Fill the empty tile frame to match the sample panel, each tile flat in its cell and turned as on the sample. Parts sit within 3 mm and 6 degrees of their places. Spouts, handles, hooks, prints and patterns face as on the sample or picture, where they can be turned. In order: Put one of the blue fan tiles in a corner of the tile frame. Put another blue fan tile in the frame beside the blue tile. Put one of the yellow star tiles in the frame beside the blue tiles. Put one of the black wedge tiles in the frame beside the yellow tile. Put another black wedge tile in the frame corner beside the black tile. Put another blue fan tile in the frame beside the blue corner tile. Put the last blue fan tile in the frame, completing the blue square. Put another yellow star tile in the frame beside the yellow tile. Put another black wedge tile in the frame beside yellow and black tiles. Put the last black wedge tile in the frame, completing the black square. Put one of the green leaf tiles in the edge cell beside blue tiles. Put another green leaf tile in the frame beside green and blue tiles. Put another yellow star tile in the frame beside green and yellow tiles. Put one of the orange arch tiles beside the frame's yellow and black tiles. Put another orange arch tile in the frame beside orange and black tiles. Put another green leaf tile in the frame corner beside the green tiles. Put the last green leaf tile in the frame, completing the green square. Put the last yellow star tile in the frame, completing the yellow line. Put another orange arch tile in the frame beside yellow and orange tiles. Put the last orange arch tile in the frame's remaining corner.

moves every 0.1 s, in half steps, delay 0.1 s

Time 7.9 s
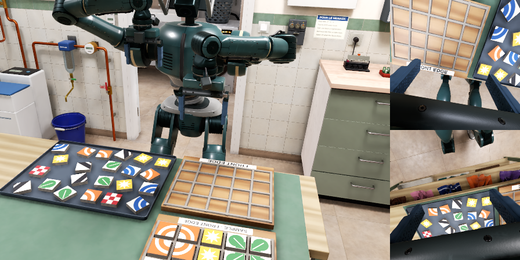C527 R456585544500600501598500480110e384541562 L508601464499600500402499521110e570557506

hold
B501502504
B505507516
B509514531
B513521546
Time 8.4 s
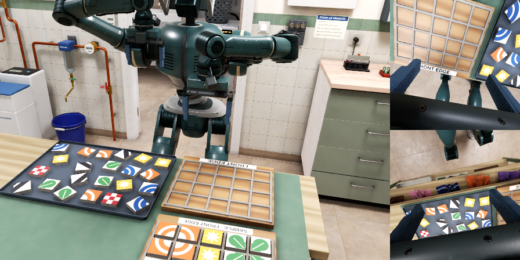C527 R461585540500600500599500484110e389541555 L516601462500600500401500516110e577557507

B516526558
B518530567
B520532572
B520533573
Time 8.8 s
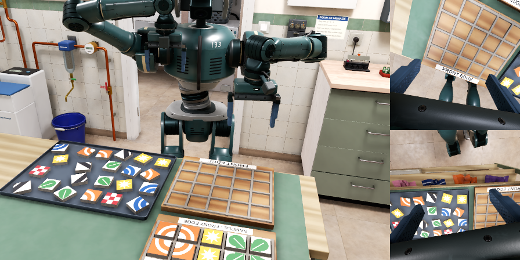C527 R484585524500600501600500503110e410541526 L553601458499600500400499498110e604557514

B519532571
B517530565
B515525555
B512519543
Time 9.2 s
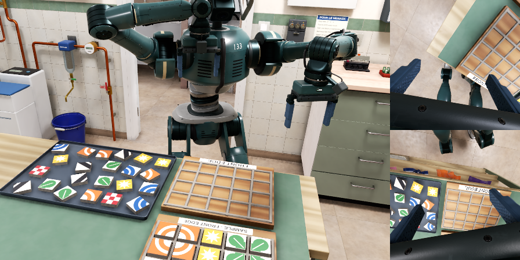C527 R511585514499600501597501522110e438541500 L592601462499600500402499478110e630557526

B508512528
B503505512
hold
hold
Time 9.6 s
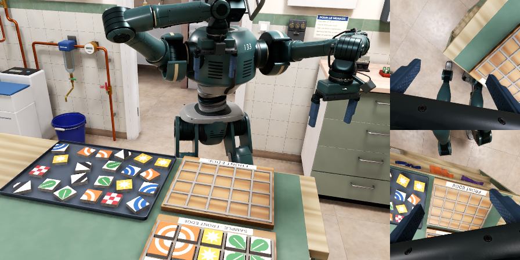C527 R518585512499600501596501527110e446541495 L601601465499600500404499473110e637557530

hold
hold
hold
hold
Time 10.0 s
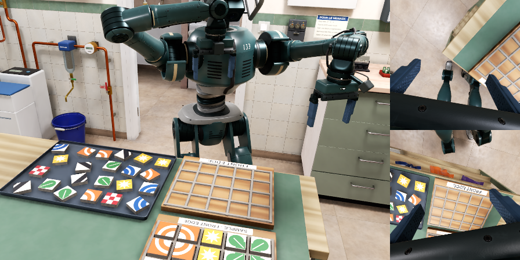C527 R518585512500600500596500527110e445541495 L601601464499600500404499473110e636557530

R500500494 L500500506
R501500482498502500500 L503500516500502500500
R501498456496504500500 L505500540500504500500
R501496426496506500500 L506500566500508500500
R503496398494508500500e497516492 L510500592500510500500
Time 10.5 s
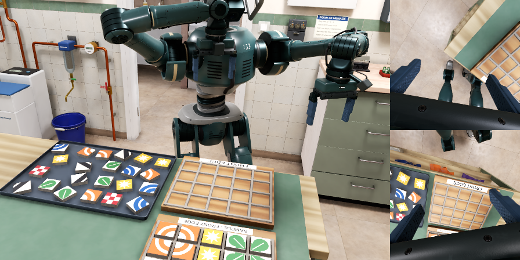C527 R518584505500600499597501526110e445543494 L601601470500600499403500476110e642557536

R502496378492510501500e501514492 L513500609502512500500
R503494371490512499500e509512487 L514500617502512500500
R503494367490512499500e517512485 L512498619502512500500
R503494367488510499500e523508484 L512500617502514500500
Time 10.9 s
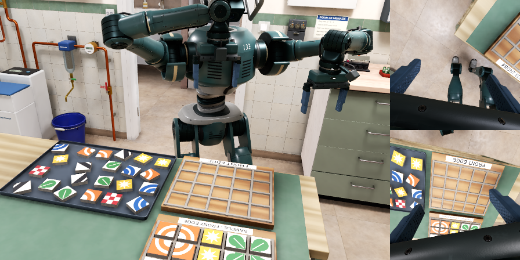C527 R519583480500600494598501518110e447546491 L604601493500600499401500484110e654559552

R503496367488510499500e531506484 L514500615502514502500
R503494369490510499500 L513500601502510502500
R503494367490512499500 L510500584502508500500
R505494369488512499500 L505500552502506500500
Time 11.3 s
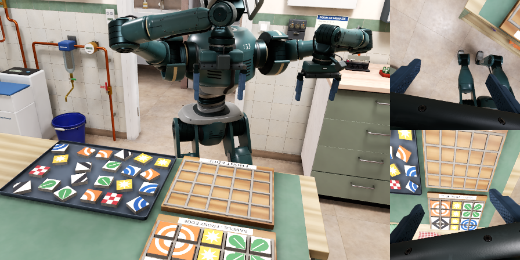C527 R520582455500599488599501512110e452547488 L607601514500600499400500492110e659561566

R505496371488510499500 L502500526502504500500
R504494387490508499500 L501500510
R502496410492508499500
R502496442
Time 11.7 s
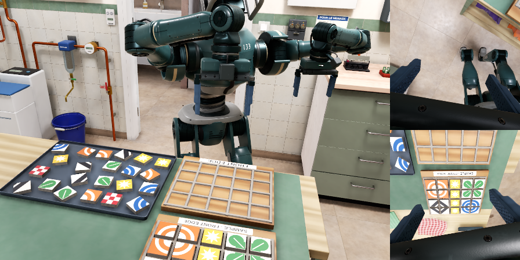C527 R521581427500598482600501503110e468549484 L607601521500600500400500495110e661563571

R504498470496502498500
R503498488
R502498496
hold
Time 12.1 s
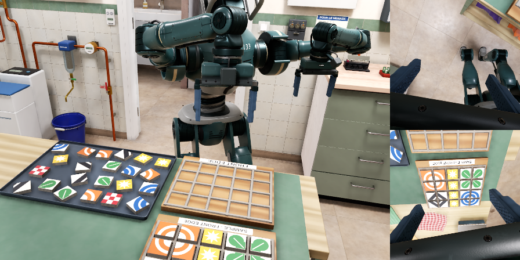C527 R521581421500598480600500501110e471549484 L607601521500600500400500495110e661563571

hold
R496502504500502500460
R487506509500504500460
R465514520500510498460
R444524534500518498460
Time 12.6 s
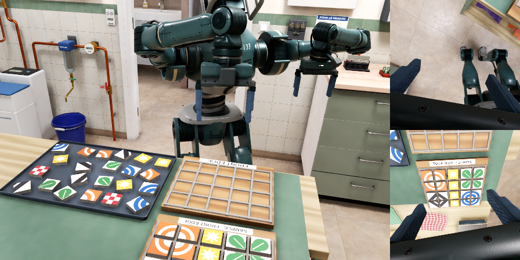C527 R519582422500598479600500499093e465550484 L607601521500600500400500495110e661563571

R423536547500524496500e395510523
R410542556500528496500
R400546561502532496500
R400546561502532496500
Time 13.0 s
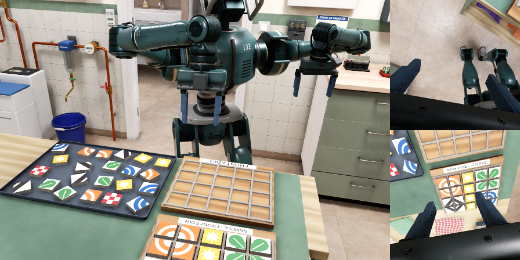C527 R505588431499598479599497484062e448552488 L607601521500600500400500495110e661563571

R402546563504532496500
R400546565504532496500
R400548563504532496500
R400548563504530496500
